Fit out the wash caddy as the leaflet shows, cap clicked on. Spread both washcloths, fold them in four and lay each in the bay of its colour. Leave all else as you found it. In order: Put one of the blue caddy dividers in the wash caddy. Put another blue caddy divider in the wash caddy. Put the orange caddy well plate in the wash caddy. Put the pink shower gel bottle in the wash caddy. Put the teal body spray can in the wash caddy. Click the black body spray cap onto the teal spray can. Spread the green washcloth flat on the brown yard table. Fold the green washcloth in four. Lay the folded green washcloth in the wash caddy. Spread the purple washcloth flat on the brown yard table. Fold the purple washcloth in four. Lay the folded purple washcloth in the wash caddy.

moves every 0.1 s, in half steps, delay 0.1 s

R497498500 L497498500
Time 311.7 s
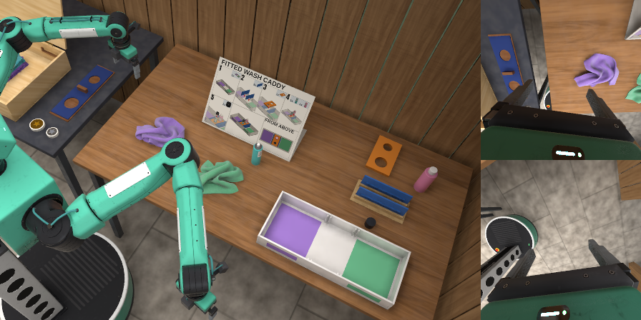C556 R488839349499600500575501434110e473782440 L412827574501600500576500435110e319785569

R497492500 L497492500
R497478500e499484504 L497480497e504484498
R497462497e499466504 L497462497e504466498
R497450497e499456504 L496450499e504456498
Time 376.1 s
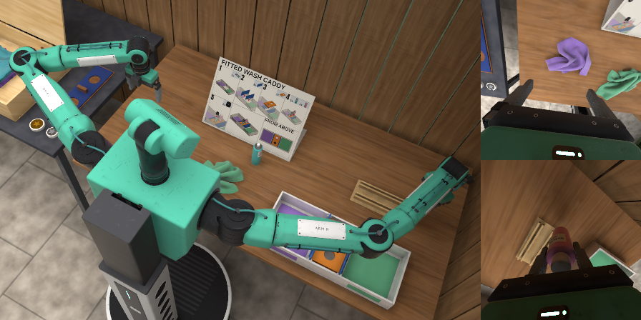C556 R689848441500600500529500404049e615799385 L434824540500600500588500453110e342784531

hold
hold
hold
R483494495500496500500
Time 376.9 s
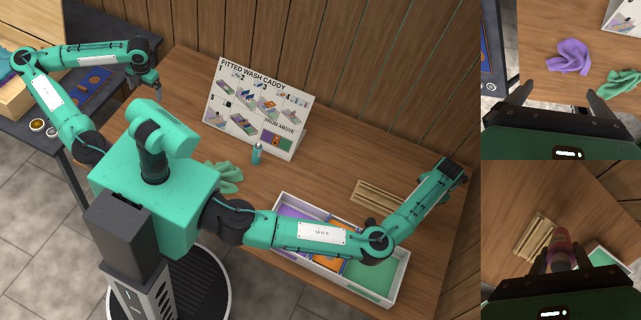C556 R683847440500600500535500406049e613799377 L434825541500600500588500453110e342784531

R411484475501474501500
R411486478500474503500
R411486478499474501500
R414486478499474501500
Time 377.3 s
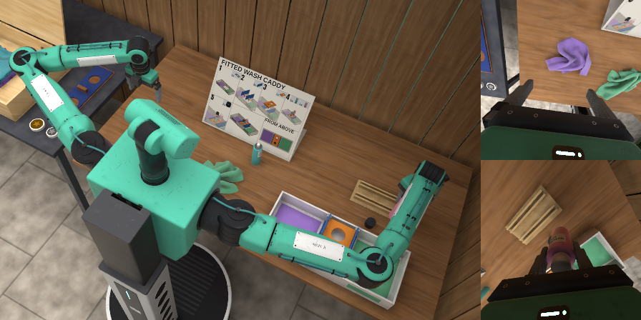C556 R665845435501600500551500414049e609798361 L434824541500600500588500453110e342784531

R413484476500474503500
R410484476501474501500
R410486476501474501500
R404488474499472501500
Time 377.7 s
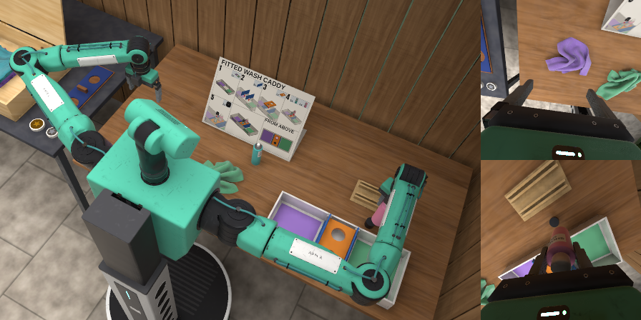C556 R647842431500600500566500425049e604796349 L434824541500600500588500453110e342784531

R397490473499470501500
R403498475500472500500e473498456
R414510478501474501500e475502463
R431526483500480503500
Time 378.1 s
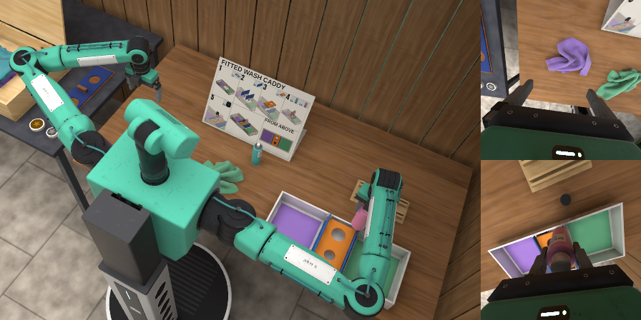C556 R627841426501600500580499440049e597794338 L434824541500600500588500453110e342784531

R446536485499484501500
R460534487500488500500
R471526493500492500500
R483512495500496500500
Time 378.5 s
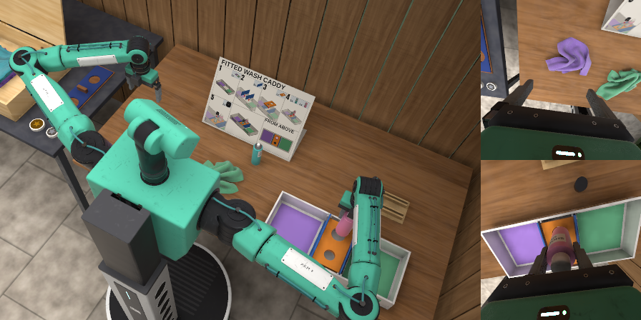C556 R615849422500600500587500452049e593794332 L434825541500600500588500453110e342784531

hold
hold
hold
R499498499
hold
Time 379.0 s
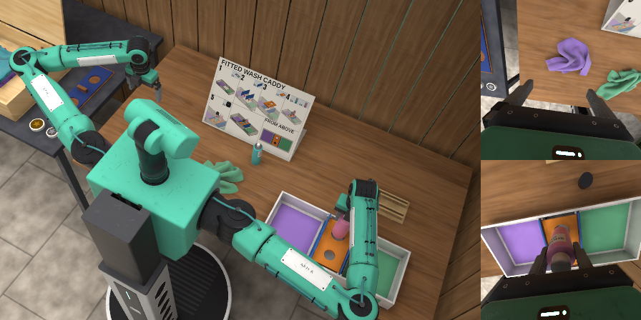C556 R614850422500600500588500452049e593794332 L434825541500600500588500453110e342784531

R499500499
R500504497
R501508499
R501508499
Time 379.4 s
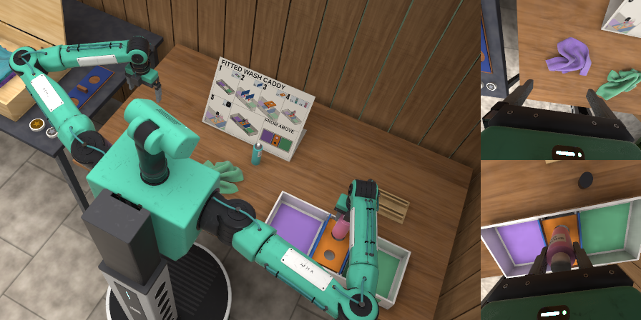C556 R614851422500600500588500452049e593793332 L434825541500600500588500453110e342784531

R501508499
R500508497
R499508499
R499508499
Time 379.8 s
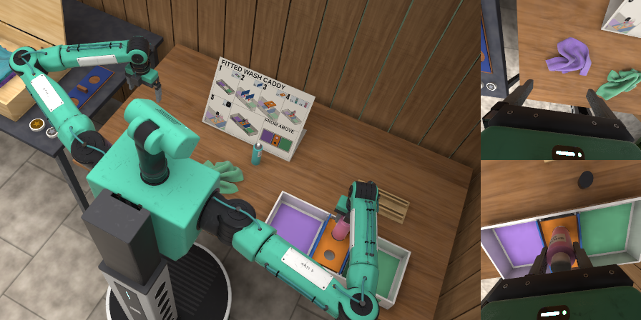C556 R615854422500600500588500452049e593793332 L434825541500600500588500453110e342784531

R499506499
R497506497
hold
hold
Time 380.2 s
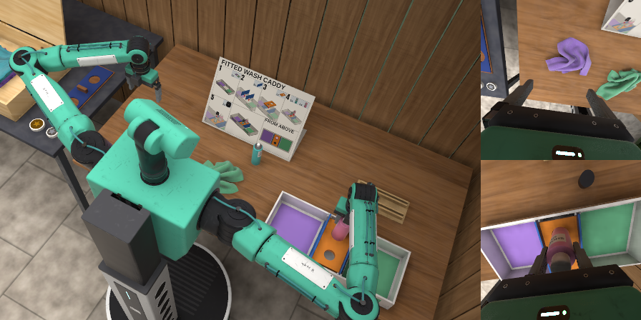C556 R615856422500600500588500453049e593793332 L434825541500600500588500453110e342784531

hold
R497506500
R497516500
R499530499
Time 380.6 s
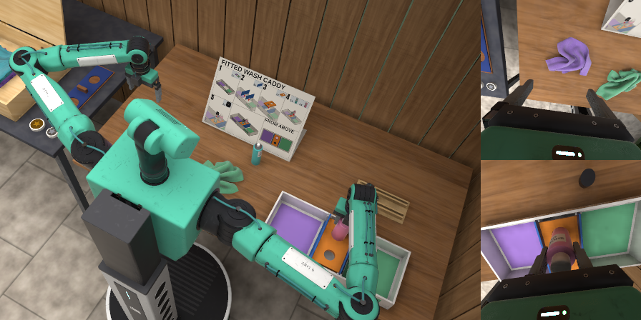C556 R615857422500600500588500452049e593793332 L434825541500600500588500453110e342784531

R499538499
R499540499
R499536499
R499524499
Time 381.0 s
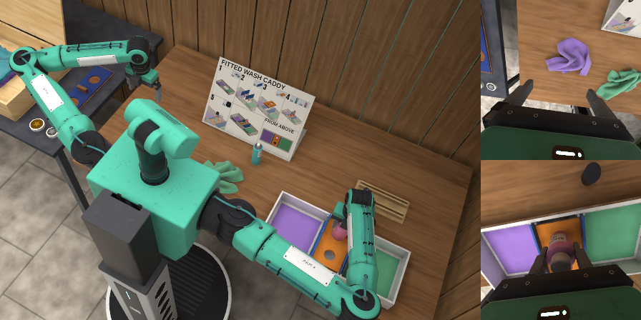C556 R615866422500600500588500452049e594793334 L434825541500600500588500453110e342784531

R496512499500500500517
hold
hold
hold
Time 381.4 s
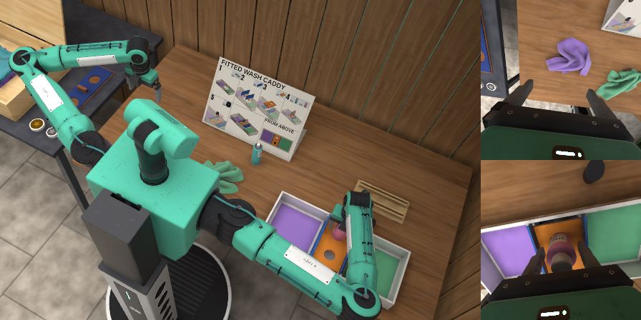C556 R615868422500600500588500452066e594793334 L434825541500600500588500453110e342784531

R499498499
R499498499
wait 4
R499500499
hold
hold
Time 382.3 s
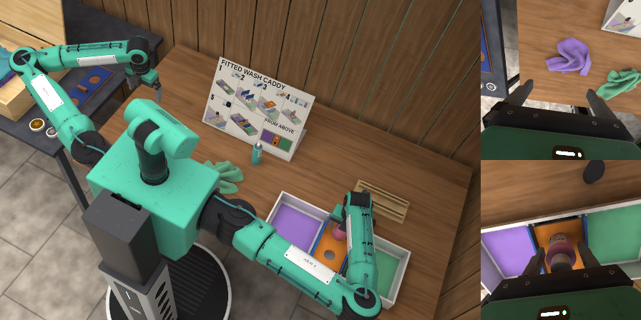C556 R615869422500600500588500452066e594793334 L434825541500600500588500453110e342784531

hold
R499480499
R499460499
R497434503e496506493
R492420509e500508500
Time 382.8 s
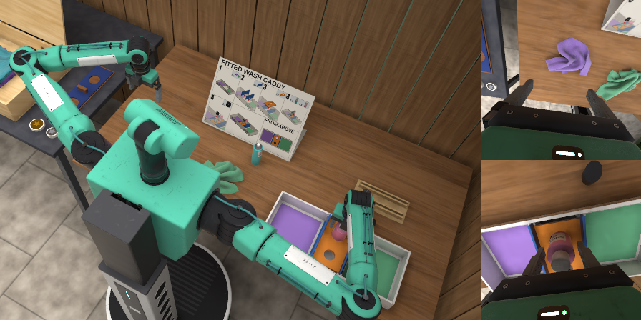C556 R615865422500600500588500452066e594792334 L434825541500600500588500453110e342784531

R475428526e512510514
R459448544
R443470564
R435488573
